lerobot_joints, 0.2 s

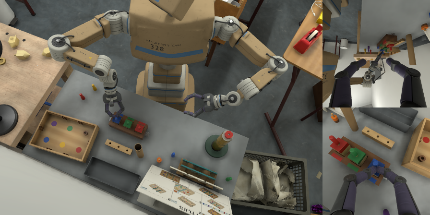R joints 110 50 -106 132 -69 -26 -110, 435 -261 893, 55 9 -83, 17 -99 0, 0, tips 0 -7 143, 0 6 144. L joints 85 52 -74 109 -47 28 -21, 394 99 981, -1 -86 -52, 100 -1 0, 48, tips 0 32 146, 0 -32 146. Torso joints 420. Base. Camera 845 -23 2100, -36 0 -93, -5 100 2
{"right_j1.pos": 109.9, "right_j2.pos": 49.6, "right_j3.pos": -106.3, "right_j4.pos": 132.0, "right_j5.pos": -69.0, "right_j6.pos": -26.0, "right_j7.pos": -110.4, "right_grip.pos": 0, "right_thumb_x.pos": 0.0, "right_thumb_y.pos": -6.5, "right_thumb_z.pos": 143.1, "right_index_x.pos": 0.0, "right_index_y.pos": 5.8, "right_index_z.pos": 143.9, "left_j1.pos": 84.6, "left_j2.pos": 52.2, "left_j3.pos": -74.5, "left_j4.pos": 108.9, "left_j5.pos": -47.0, "left_j6.pos": 27.6, "left_j7.pos": -20.9, "left_grip.pos": 38, "left_thumb_x.pos": 0.0, "left_thumb_y.pos": 32.4, "left_thumb_z.pos": 145.7, "left_index_x.pos": 0.0, "left_index_y.pos": -32.1, "left_index_z.pos": 146.2, "t1.pos": 420.1, "forward.pos": 0.0, "left.pos": 0.0, "turn_left.pos": 0.0}

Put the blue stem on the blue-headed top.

{"right_j1.pos": 109.6, "right_j2.pos": 49.4, "right_j3.pos": -106.4, "right_j4.pos": 131.5, "right_j5.pos": -68.7, "right_j6.pos": -26.1, "right_j7.pos": -110.7, "right_grip.pos": 7, "right_thumb_x.pos": 0.0, "right_thumb_y.pos": -20.5, "right_thumb_z.pos": 146.1, "right_index_x.pos": 0.0, "right_index_y.pos": 18.8, "right_index_z.pos": 146.9, "left_j1.pos": 84.6, "left_j2.pos": 52.2, "left_j3.pos": -74.5, "left_j4.pos": 108.9, "left_j5.pos": -47.0, "left_j6.pos": 27.7, "left_j7.pos": -20.9, "left_grip.pos": 38, "left_thumb_x.pos": 0.0, "left_thumb_y.pos": 33.1, "left_thumb_z.pos": 145.8, "left_index_x.pos": 0.0, "left_index_y.pos": -32.4, "left_index_z.pos": 146.2, "t1.pos": 420.0, "forward.pos": 0.0, "left.pos": 0.0, "turn_left.pos": 0.0}
